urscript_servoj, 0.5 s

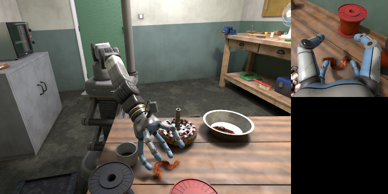R joints -31 80 31 46 16 82, 631 410 64, 61 60 -52, 24 -76 -60, 93, tips 0 -53 123, 53 0 123, 0 53 123, -53 0 123. Torso joints 126. Camera 1004 438 406, -90 -18 -41, -18 98 -4
servoj([-0.5405, 1.3995, 0.5360, 0.8029, 0.2769, 1.4352])
rq_move(67)
set_thumb([0.000, -0.053, 0.123])
set_index([0.053, 0.000, 0.123])
set_middle([0.000, 0.053, 0.123])
set_ring([-0.053, 0.000, 0.123])
set_torso([0.126])

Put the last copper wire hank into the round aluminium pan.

servoj([-0.5483, 1.3861, 0.5725, 0.7827, 0.2496, 1.4633])
rq_move(85)
set_thumb([0.000, -0.050, 0.123])
set_index([0.050, 0.000, 0.123])
set_middle([0.000, 0.050, 0.123])
set_ring([-0.051, 0.000, 0.123])
